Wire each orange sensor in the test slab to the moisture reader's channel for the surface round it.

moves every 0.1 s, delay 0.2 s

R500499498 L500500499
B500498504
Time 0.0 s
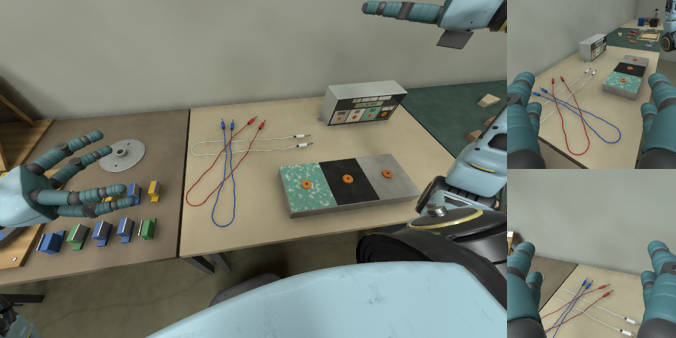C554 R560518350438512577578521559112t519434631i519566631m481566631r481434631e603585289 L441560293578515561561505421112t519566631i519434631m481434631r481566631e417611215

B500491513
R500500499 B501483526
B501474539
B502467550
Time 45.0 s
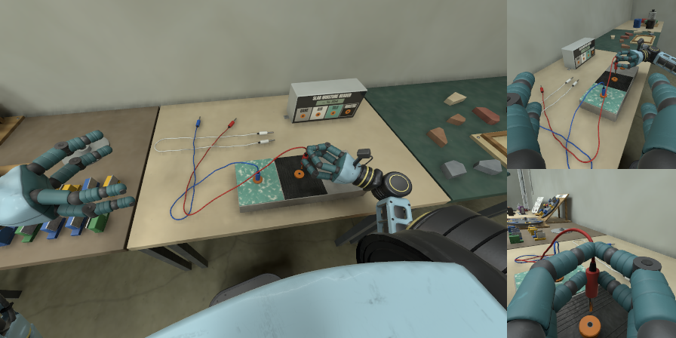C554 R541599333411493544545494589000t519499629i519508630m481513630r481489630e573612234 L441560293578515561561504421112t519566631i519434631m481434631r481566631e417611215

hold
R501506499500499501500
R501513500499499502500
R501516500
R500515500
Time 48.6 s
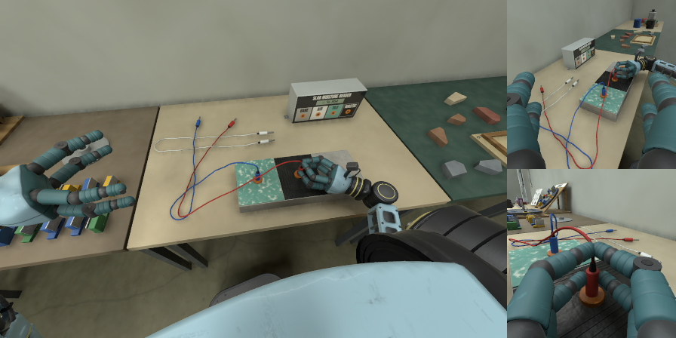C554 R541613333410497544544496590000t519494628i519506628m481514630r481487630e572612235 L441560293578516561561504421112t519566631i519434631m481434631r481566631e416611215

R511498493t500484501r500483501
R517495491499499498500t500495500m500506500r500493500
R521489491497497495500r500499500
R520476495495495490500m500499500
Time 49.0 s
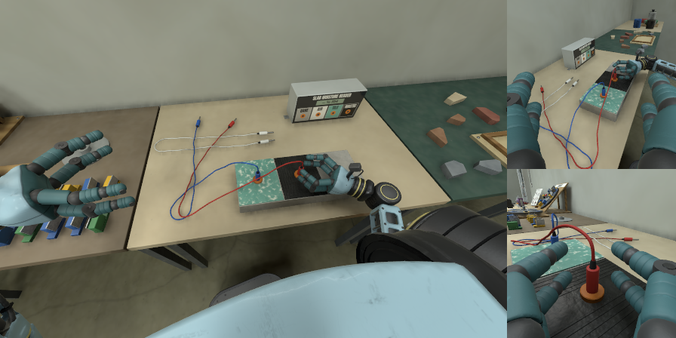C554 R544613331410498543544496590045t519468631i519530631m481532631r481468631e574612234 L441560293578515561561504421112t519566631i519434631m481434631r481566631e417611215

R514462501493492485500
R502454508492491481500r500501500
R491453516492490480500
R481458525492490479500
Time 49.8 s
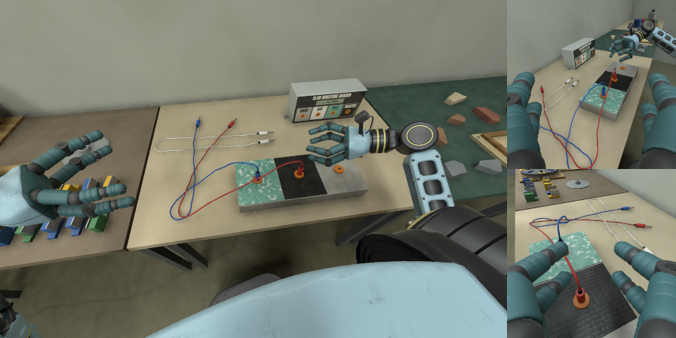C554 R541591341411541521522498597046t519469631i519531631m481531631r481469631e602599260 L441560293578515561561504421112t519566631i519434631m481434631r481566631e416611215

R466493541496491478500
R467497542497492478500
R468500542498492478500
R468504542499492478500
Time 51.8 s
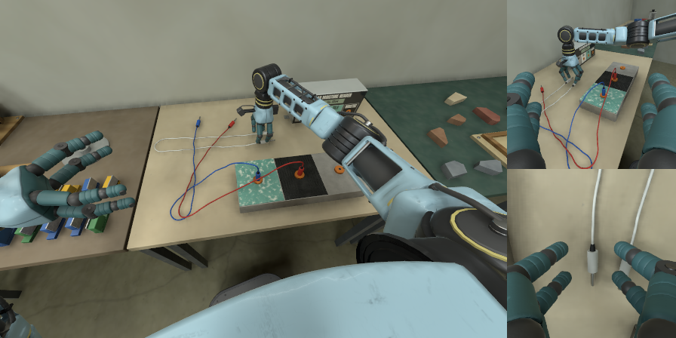C555 R508624381494600498476501597046t519469631i519531631m481531631r481469631e556572319 L441560293578515561561504421112t519566631i519434631m481434631r481566631e417611214

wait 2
R497507499t500505500i500495500m500495500r500505500
R495515499
R495519499501500499500t500505500i500495500m500495500r500505500
R497518498t500505500i500495500m500495500r500505500
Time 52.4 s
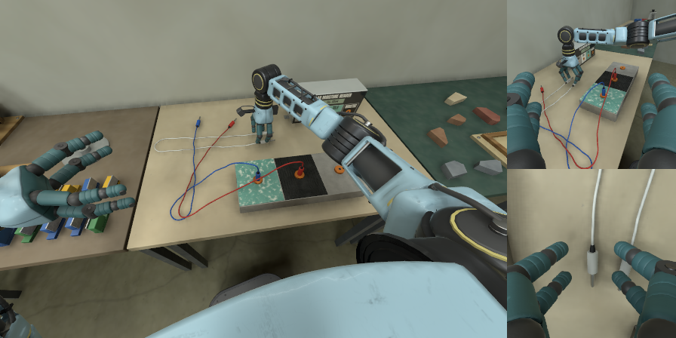C555 R507626381494600498476500597042t519471631i519529631m481530631r481471631e554573319 L441560293578515561561504421112t519566631i519434631m481434631r481566631e417611214

R499515498t500505500i500495500m500495500r500505500
R500513498t500504500i500495500m500495500r500505500
R500509499t500504500i500495500m500495500r500505500
R500506499t500504500i500495500m500495500r500505500
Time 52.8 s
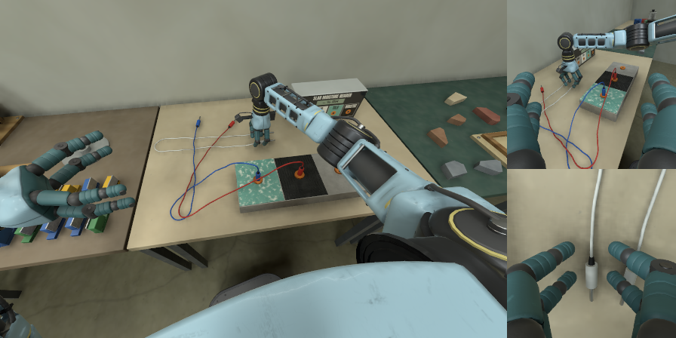C555 R506632380495600499476500597030t519477631i519523631m481524631r481476631e553575318 L441560293578515561561504421112t519566631i519434631m481434631r481566631e417611214

R501503499t500504500i500495500m500495500r500505500
R501502499t500504500i500495500m500495500r500505500
R501501499t500504500i500495500m500495500r500505500
R501501499t500504500i500495500m500495500r500505500
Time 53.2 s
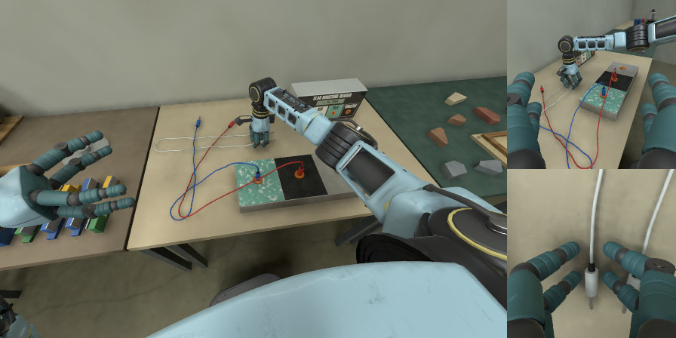C555 R506634380495600499476500597020t519482631i519518631m481518631r481482631e552575318 L441560293578515561561504421112t519566631i519434631m481434631r481566631e417611214

Rt500504500i500495500m500495500r500505500
R500501499t500504500i500495500m500499500r500502500
Rt500504500i500495500r500500499
Rt500504500i500495500r500500499
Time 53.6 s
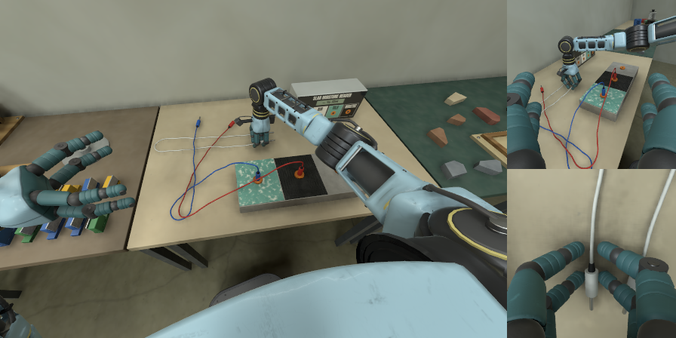C554 R506635381495600499476500597009t519487631i519512631m481515632r481485632e552575318 L441560293578515561561504421112t519566631i519434631m481434631r481566631e417611214

Rt500504500i500495500
Rt500504500i500495500
Rt500505500i500495500m500501500r500500501
Rt500505500i500494500
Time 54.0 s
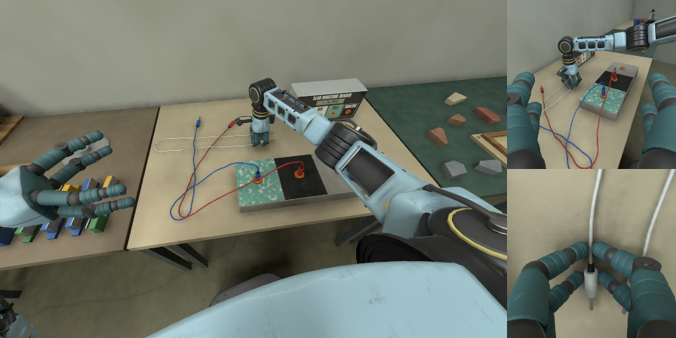C555 R506635381496600499476500597001t519491631i519508631m481514631r481484631e552575318 L441561293578515561561504421112t519566631i519434631m481434631r481566631e417611214

Rt500507499i500493499
Rt500509496i500487494m500490497r500510497
Rt500523487i500468479m500469484r500530484
Rt500534475i500455458m500456466r500544466
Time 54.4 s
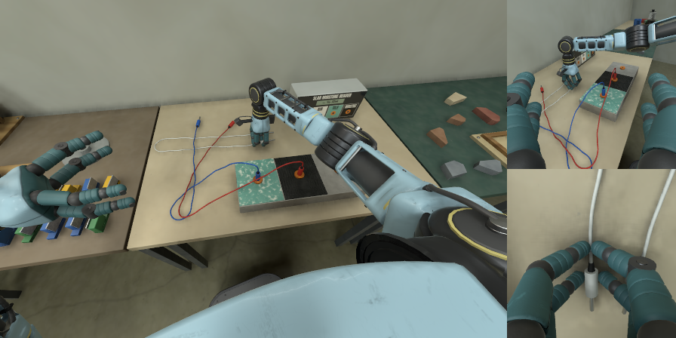C554 R506635381496600499476500597000t519492633i519507633m481515631r481485631e552575318 L441560293578515561561504421112t519566631i519434631m481434631r481566631e417611214

Rt500537471i500452451m500454460r500547460
Rr500546460
Rt500533474i500454453
hold
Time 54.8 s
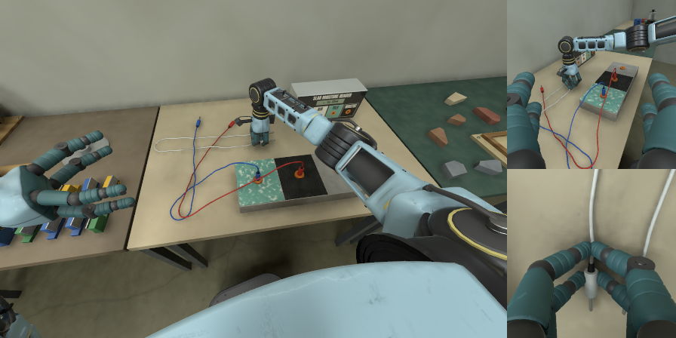C554 R506635381496600499476500597000t519495631i519505632m481512630r481487631e552575318 L441560293578515561561504421112t519566631i519434631m481434631r481566631e417611214

R501497499
R501492499
R501486499499501502500
R501481499497501505500
R503478498495502510500
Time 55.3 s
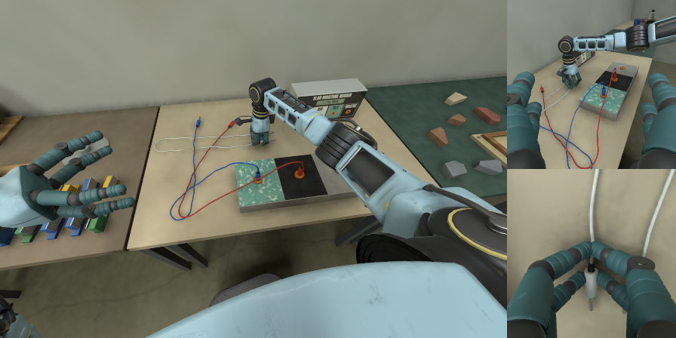C555 R506633380495600499476500597000t519495631i519505632m481512630r481487631e553575318 L441560293578515561561504421112t519566631i519434631m481434631r481566631e417611214

R504474497492503515500
R506472495490505519500
R509471494489505520500
R513474490489505521500
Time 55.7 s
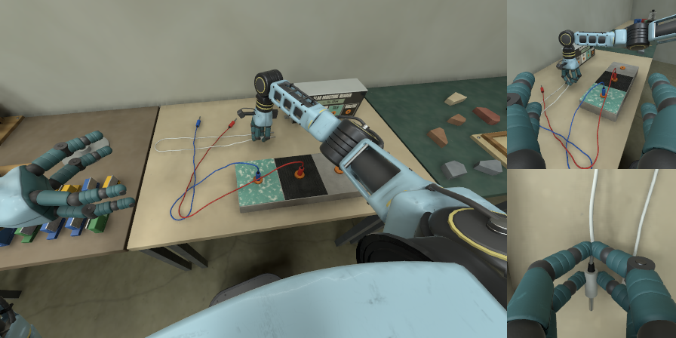C555 R507626380483598493479504598000t519495630i519505632m481512630r481487631e557574318 L441560293578515561561504421112t519566631i519434631m481434631r481566631e417611214

R517476488489505521500
R520480484489506521500e534509491
R522481483490507521500
R522482482490507521500
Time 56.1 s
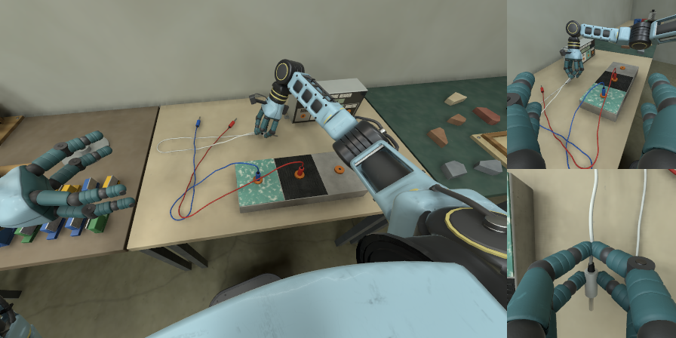C555 R510617377459589482483512598000t519495630i519505632m481512630r481487631e567576317 L441560293578515561561504421112t519566631i519434631m481434631r481566631e417611214

R523482481490507521500
R523482480490507521500
R524481479491507521500
R526481478492508521500
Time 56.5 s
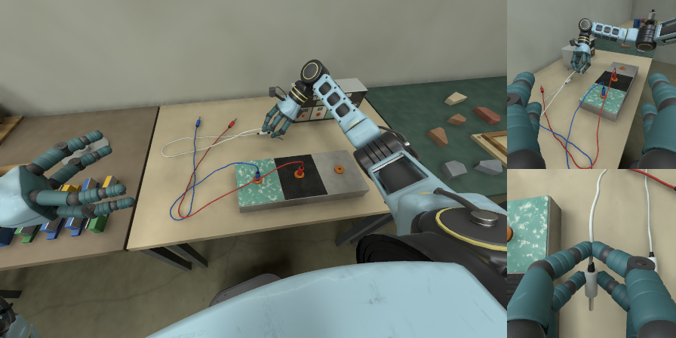C555 R517610371437574477488519597000t519495630i519505632m481512630r481487631e579580311 L441560293578515561561504421112t519566631i519434631m481434631r481566631e417611214

R528481477492509521500
R530482476493509521500
R533482475494509521500
R538482474496510522500
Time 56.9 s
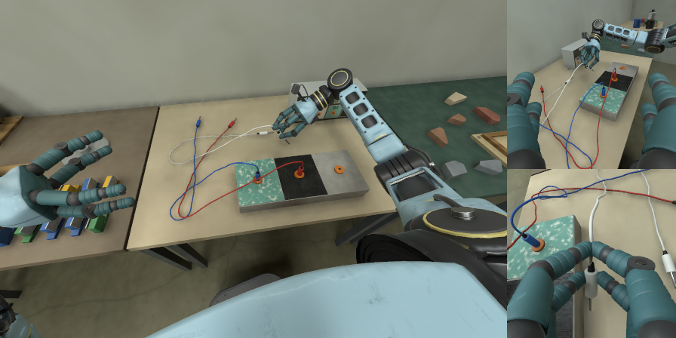C555 R526603364419555479492526596000t519495630i519505632m481512630r481487631e591586301 L441560293578515561561504421112t519566631i519434631m481434631r481566631e417611214

R543483473497511522500
R547483473500511521500
R551485473502511520500
R554486473505510518500
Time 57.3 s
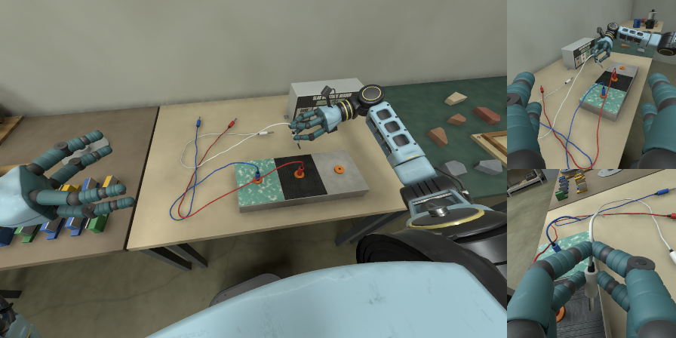C555 R539597356406532488497528596000t519495630i519505632m481512630r481487631e602589285 L441560293578515561561504421112t519566631i519434631m481434631r481566631e417611214

R556488473508510517500
R557491473511509515500
R557495472513508514500
R551503474514506513500
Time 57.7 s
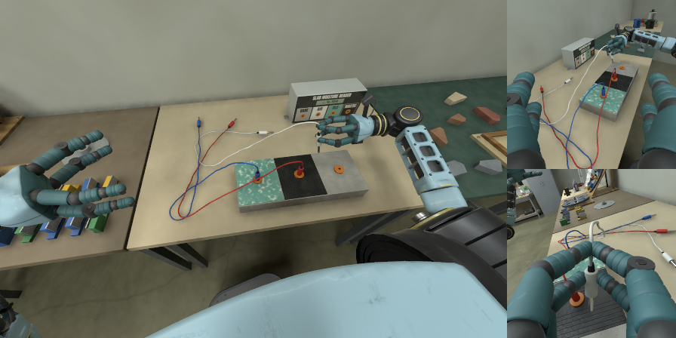C554 R557592348401511502504522598000t519495630i519505632m481512630r481487631e605594269 L441560293578515561561504421112t519566631i519434631m481434631r481566631e416611215

R542516478515505512500
R528523484513503509500
R515524491510502506500
R505518495506501504500
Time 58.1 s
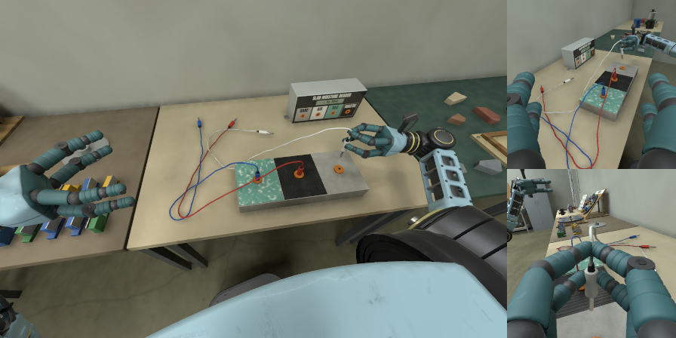C554 R574593340401496510510506599000t519495630i519505632m481512630r481487631e602598262 L441560293578516561561504421112t519566631i519434631m481434631r481566631e416611215

hold
hold
hold
R500500499
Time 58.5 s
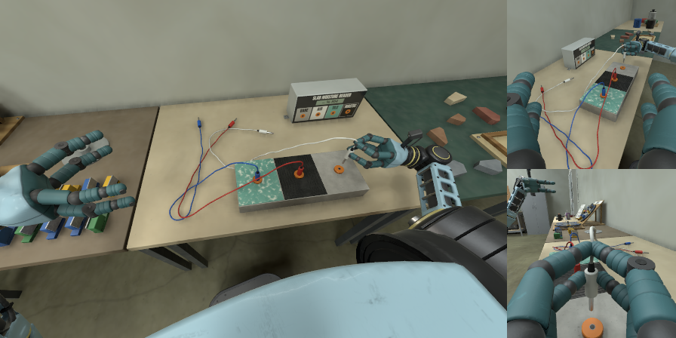C554 R576598339401490511511500599000t519496630i519505632m481512630r481487631e601600262 L441560293578516561561504421112t519566631i519434631m481434631r481566631e416611215

hold
hold
hold
R499506499501499498500
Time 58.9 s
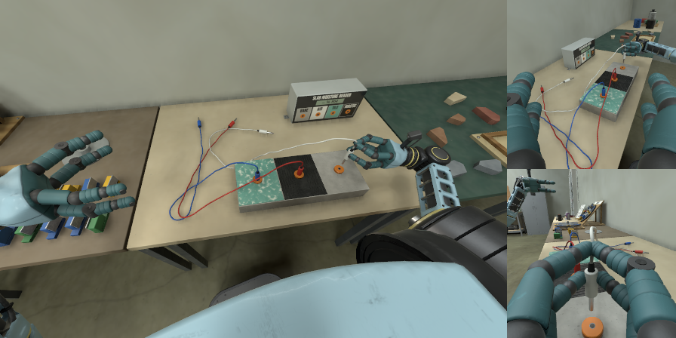C554 R576599339401490511511500599000t519496630i519505632m481512630r481487631e601600263 L441560293578516561561504421112t519566631i519434631m481434631r481566631e416611215

R498513499501499496500
R498516499
R499515499
R500512499
R500509499t499532475
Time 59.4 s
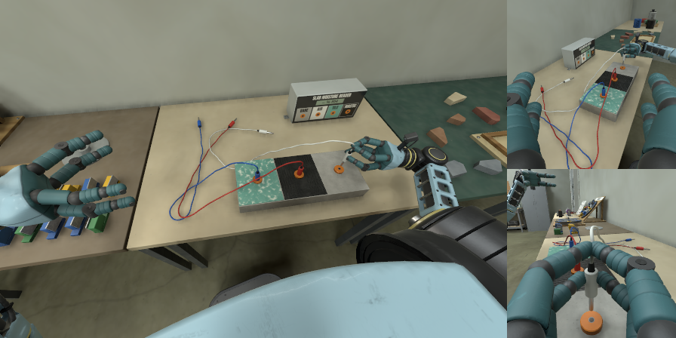C554 R576603339401493510510499599000t519496630i519505632m481512630r481487631e600600263 L441560293578516561561504421112t519566631i519434631m481434631r481566631e416611215

R500508499
R499507499
R499505499
hold
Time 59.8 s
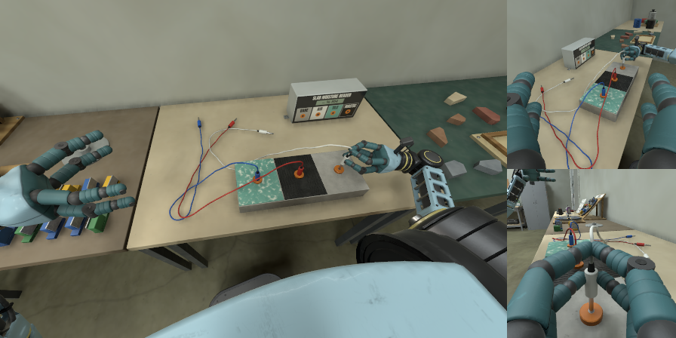C554 R576606339401493510510499599000t519496630i519505632m481512630r481487631e600600264 L441560293578516561561504421112t519566631i519434631m481434631r481566631e416611215

hold
hold
hold
hold
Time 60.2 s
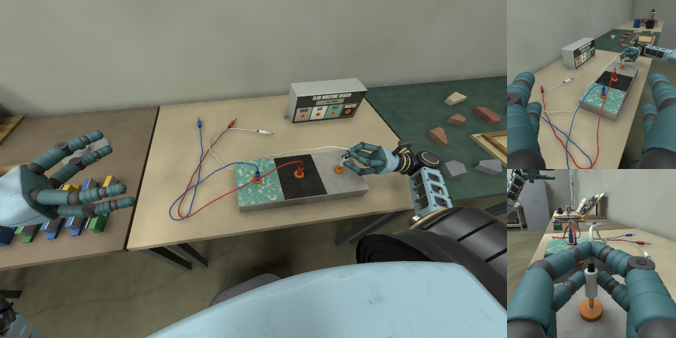C554 R576608339401493510510499599000t519496630i519505632m481512630r481487631e600600264 L441560293578516561561504421112t519566631i519434631m481434631r481566631e416611215

hold
hold
hold
R499504499
R499509499
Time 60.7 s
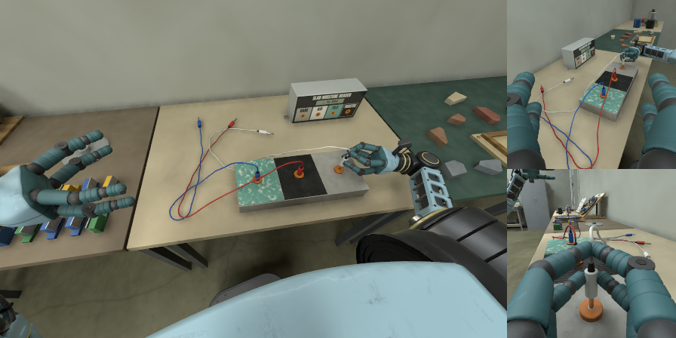C554 R576608339401493510510499599000t519496630i519505632m481512630r481487631e600600264 L441560293578516561561504421112t519566631i519434631m481434631r481566631e416611215

R499512498
R499514498
R500514499
R500514499
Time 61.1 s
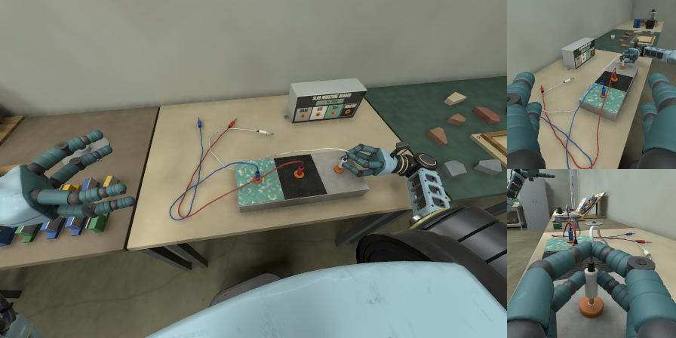C554 R576610339401493510510498599000t519496630i519505632m481512630r481487631e599601265 L441560293578515561561504421112t519566631i519434631m481434631r481566631e416611215

R499515499
R499513500
R499509499
hold
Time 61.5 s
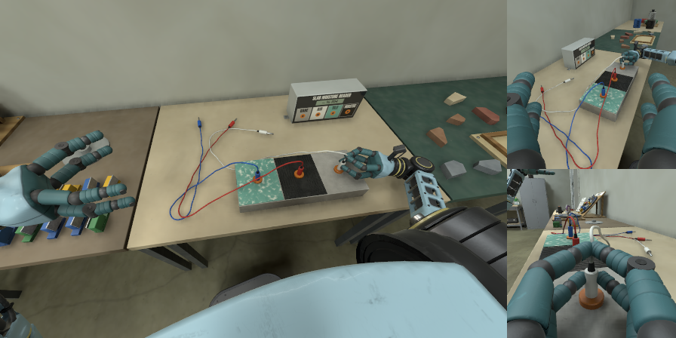C554 R576613339401493510510498599000t519496630i519505632m481512630r481487631e598601267 L441560293578515561561504421112t519566631i519434631m481434631r481566631e416611215

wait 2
R499502499
R499497499
R499497499
hold
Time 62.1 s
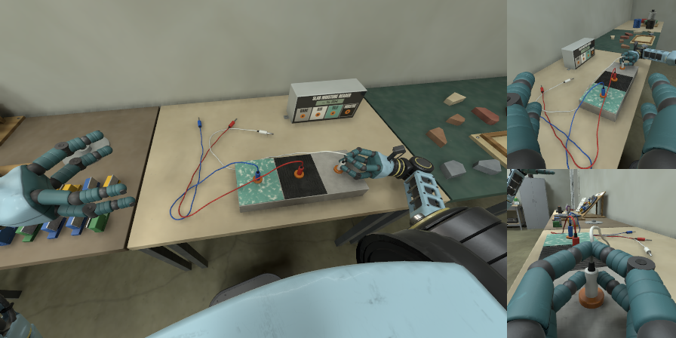C554 R576613339401493510510498599000t519496630i519505632m481512631r481488630e599601267 L441560293578515561561504421112t519566631i519434631m481434631r481566631e417611215

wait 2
Rt500528479i500458460m500458466r500542466
R499499499t500509493i500479484m500478487r500523487
Rt500483500i500513498m500507499r500493499
Rt500474501i500526500m500519501r500482501
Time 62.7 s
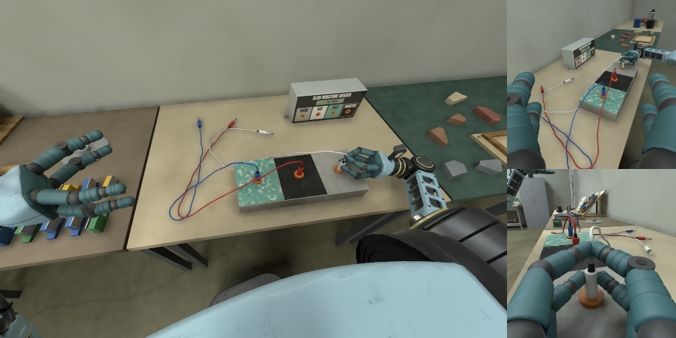C555 R576613339401494510510499599000t519495630i519505632m481512630r481487631e598601265 L441560293578516561561504421112t519566631i519434631m481434631r481566631e416611215

R504499498t500473501i500531500m500521500r500480500
R510499497t500485501i500521501m500517501
R519496497500499498500t500496500i500508500m500507500r500493500
R523489497501497496500m500501500r500499500e518482506
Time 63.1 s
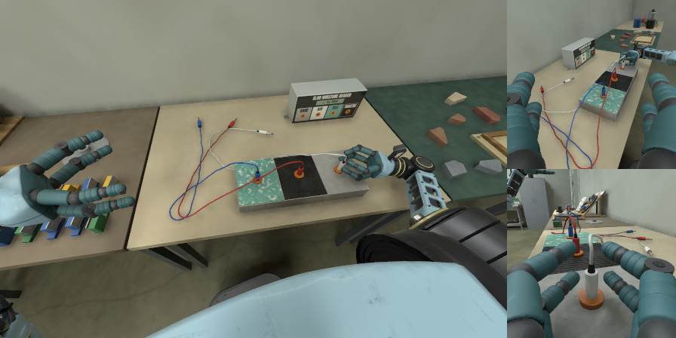C554 R577613339401493510510499599042t519470631i519528631m481528631r481472631e599601266 L441560293578516561561504421112t519566631i519434631m481434631r481566631e416611215

R518472499502494491500m500499500e525474505
R506456501503490487500i500499500e526471505
R487447504504487484500e520474507
R470448506505486484500e515478512
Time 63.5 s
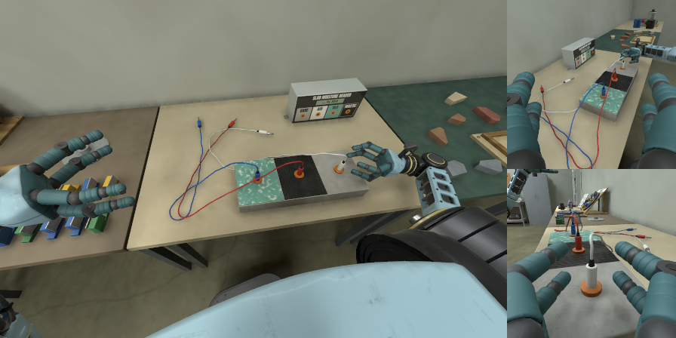C554 R583608338400500506506497600047t519469631i519532631m481532631r481468631e606593268 L441560293578516561561504421112t519566631i519434631m481434631r481566631e416611215

R455458509506486484500
R445469511506486484500
R438481513507486484500
R436489513509486485500
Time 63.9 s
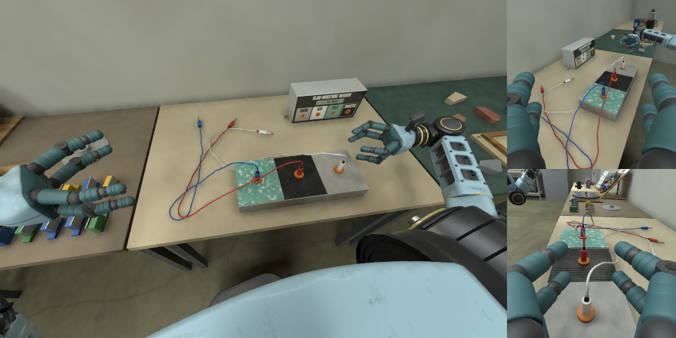C554 R573592341402519490488492599046t519469631i519531631m481532631r481469631e610586273 L441560293578516561561504421112t519566631i519434631m481434631r481566631e416611215

R435495513510486485500
R436498513511486486500
R440499512510487487500
R448499511509489489500
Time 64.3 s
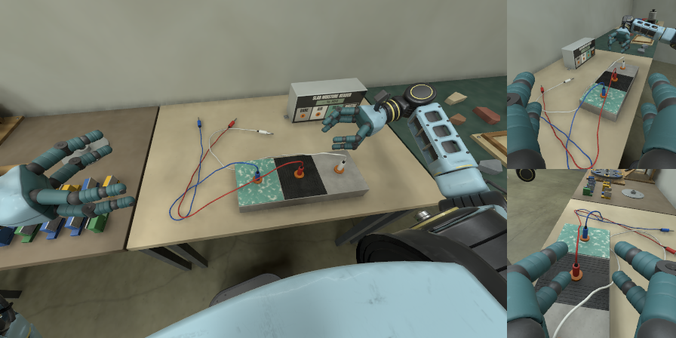C554 R551589345411538476469486594046t519469631i519531631m481532631r481469631e608582285 L441560293578516561561504421112t519566631i519434631m481434631r481566631e416611215

R460499508507492492500
R473498505506495496500
R485499502503497498500
hold
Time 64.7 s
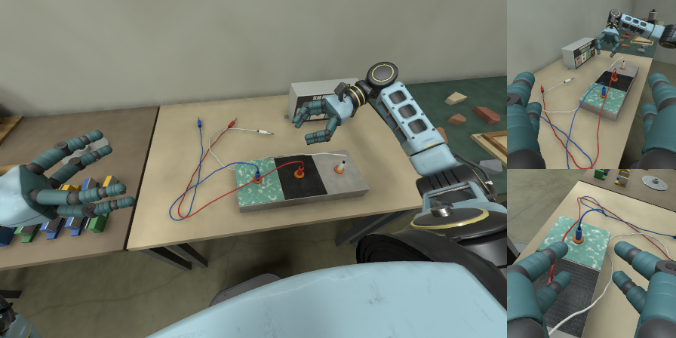C555 R535589348420551469455482588046t519469631i519531631m481532631r481469631e601581295 L441560293578516561561504421112t519566631i519434631m481434631r481566631e417611214

hold
hold
hold
R499497498 L500498499
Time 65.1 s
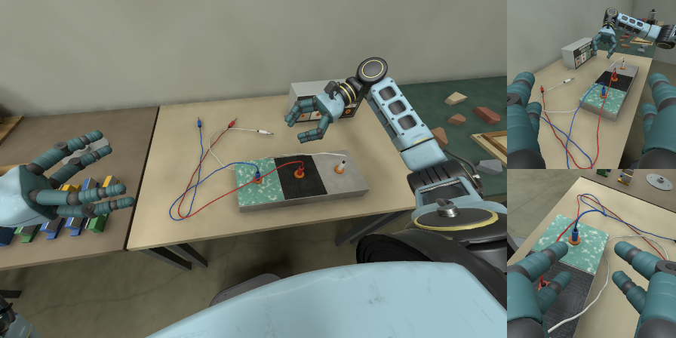C555 R533589349421553469453481587046t519469631i519531631m481532631r481469631e600581296 L441560293578516561561504421112t519566631i519434631m481434631r481566631e416611214

R500491498e501491499 L500492498e500492500
R500483499e501482500 L500483498e500483500
R500474499e501475500 L500474498e499475501
R500469499e500473501 L500469499e497472503
R500469498e500473501 L499469499e497472503
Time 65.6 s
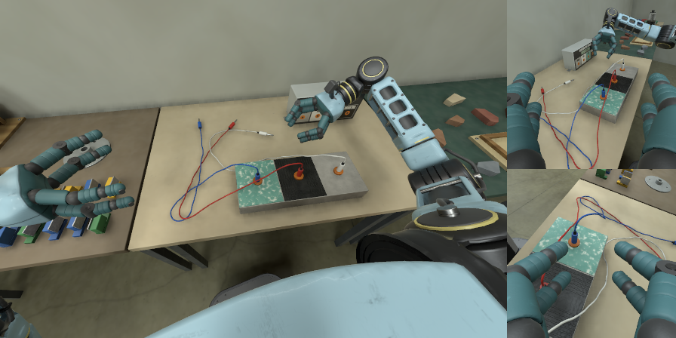C555 R533589349421553469454481587046t519469631i519531631m481532631r481469631e600580296 L441560293578516561561504421112t519566631i519434631m481434631r481566631e416611215

R500471499e500474501 L499471499e498473502
R499473499e500475500 L499473499e500474501
R499474499e499475500 L500475498e501474500
R500475498e500475500 L500476498e502475499
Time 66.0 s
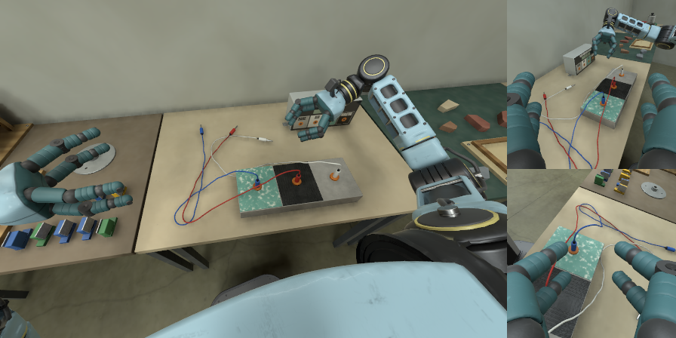C555 R533587349421553469454481587046t519469631i519531631m481532631r481469631e600580297 L441559293578516561561504421112t519566631i519434631m481434631r481566631e415610216

R500480498e500476499 L500480498e504476496
R500487498e500484499 L500487499e504483496
hold
hold
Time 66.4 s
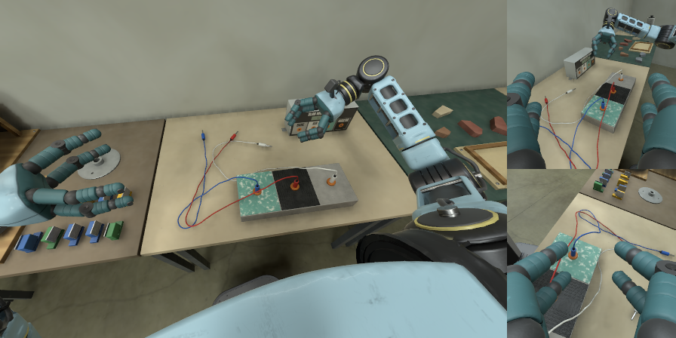C554 R533589349421553469453481587046t519469631i519531631m481532631r481469631e600580296 L441560293578515561561504421112t519566631i519434631m481434631r481566631e416611215

hold
hold
B503498507
B508496519
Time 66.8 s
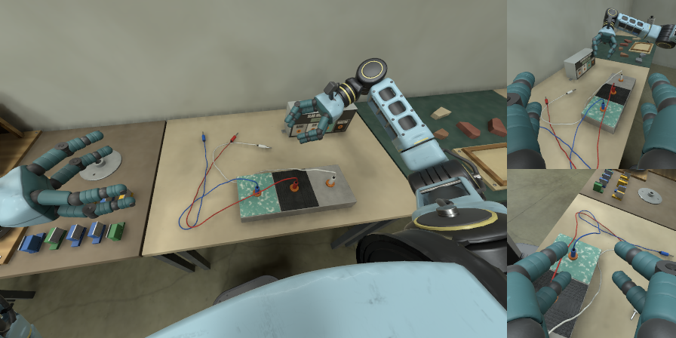C555 R533589349421553469454481587046t519469631i519531631m481532631r481469631e600581296 L441561293578515561561504421112t519566631i519434631m481434631r481566631e417611214

B515493533
B521490546
B526487557
B529486565
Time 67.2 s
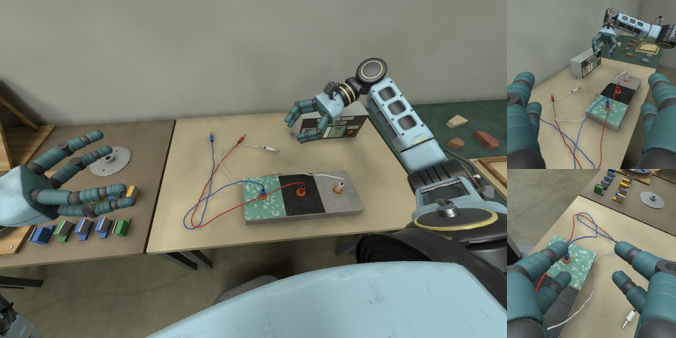C554 R533589349421553469454481587046t519469631i519531631m481532631r481469631e600581297 L441560293578515561561505421112t519566631i519434631m481434631r481566631e416611215

B532485571
B533485573
B532485572
B530486568
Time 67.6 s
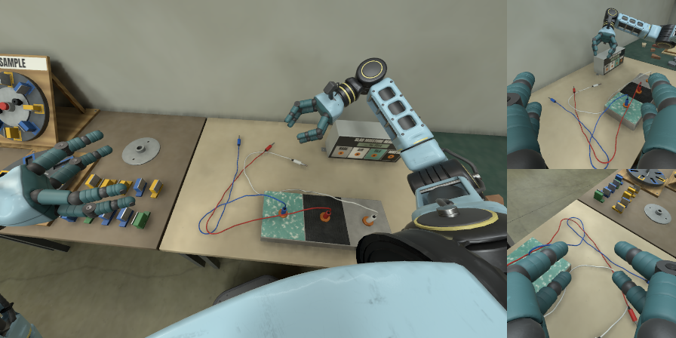C555 R533589349421553469454481587046t519469631i519531631m481532631r481469631e599581296 L441560293578516561561504421112t519566631i519434631m481434631r481566631e416611214

B528487562
B524488552
B518491540
B511494527
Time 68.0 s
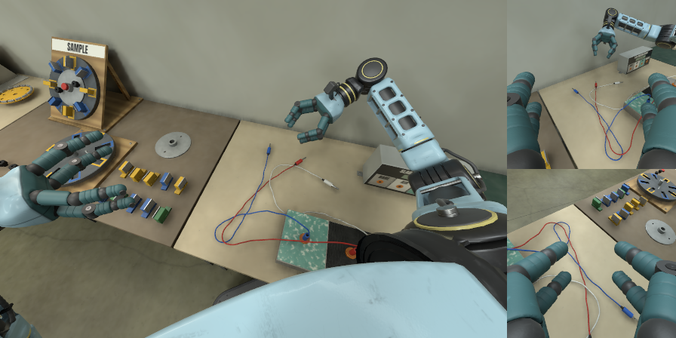C555 R533589349421553469453482587046t519469631i519531631m481532631r481469631e600581295 L441560293578516561561504421112t519566631i519434631m481434631r481566631e417611214

B505497513
hold
hold
hold
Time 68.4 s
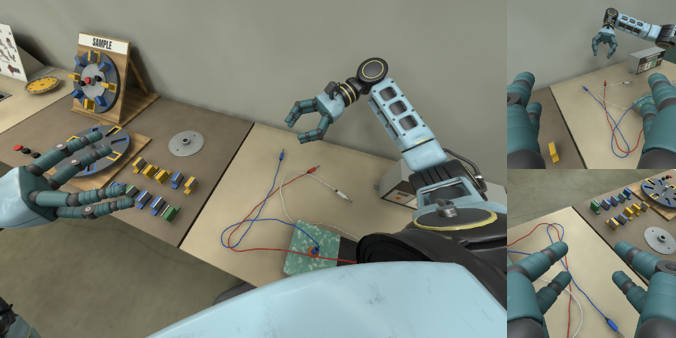C555 R533589348421553469453481587046t519469631i519531631m481532631r481469631e600581295 L441560292578515561561504421112t519566631i519434631m481434631r481566631e417611214

hold
R499505503501498498500
R499510505502495495500
R499518510504492490500
